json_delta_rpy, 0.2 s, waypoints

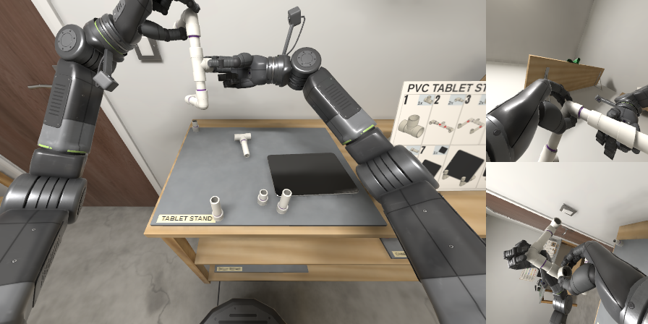R 595 77 304, -52 84 14, 81 54 -24, 19, tips 16 29 124, 24 63 125, 6 64 125, -10 42 56, -22 42 51. L 609 108 383, 47 -87 -18, 29 34 -89, 27, tips 16 -25 124, 24 -69 125, 6 -65 124, -10 -43 56, -22 -42 51. Base. Head 0 35. Camera 170 1 409, 71 0 -71, 0 -100 0

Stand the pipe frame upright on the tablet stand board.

{"right": {"position": {"x": -0.1, "y": 0.1, "z": 0.4}, "rotation": {"roll": 0.1, "pitch": 0.0, "yaw": 0.0}, "grip": 0.04, "thumb": {"thumb_x": 1.0, "thumb_y": 22.0, "thumb_z": -7.0}, "index": {"index_x": -1.2, "index_y": -9.8, "index_z": -3.0}, "middle": {"middle_x": -0.4, "middle_y": -12.6, "middle_z": -4.9}, "ring": {"ring_x": -0.2, "ring_y": 0.2, "ring_z": -0.1}, "little": {"little_x": 0.4, "little_y": 0.0, "little_z": -0.2}}, "left": {"position": {"x": -0.2, "y": -0.4, "z": 0.0}, "rotation": {"roll": 0.1, "pitch": -0.1, "yaw": -0.1}, "grip": 0.32, "thumb": {"thumb_x": -1.0, "thumb_y": 2.0, "thumb_z": 0.0}, "index": {"index_x": -0.1, "index_y": -1.5, "index_z": -0.1}, "middle": {"middle_x": 0.0, "middle_y": -3.0, "middle_z": 0.0}, "ring": {"ring_x": -0.2, "ring_y": 0.2, "ring_z": -0.2}, "little": {"little_x": 0.5, "little_y": 0.3, "little_z": 0.2}}, "base": {"forward": 0.1, "left": 0.2, "turn_left": 0.0}, "head": {"pan": -0.2, "tilt": 0.1}}
